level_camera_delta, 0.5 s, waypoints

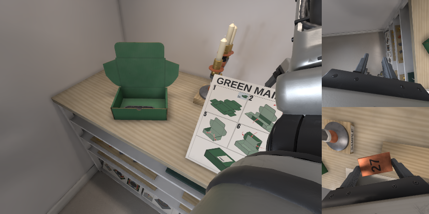R 428 319 434, -10 98 18, 98 12 -15, 89. L -368 263 122, -24 93 29, 77 0 64, 39. Base. Head -40 42. Camera 488, 0 67 74, 100 0 0

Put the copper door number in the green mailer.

R355388495500494503490 L500500500500500500500 B500500500 E501500
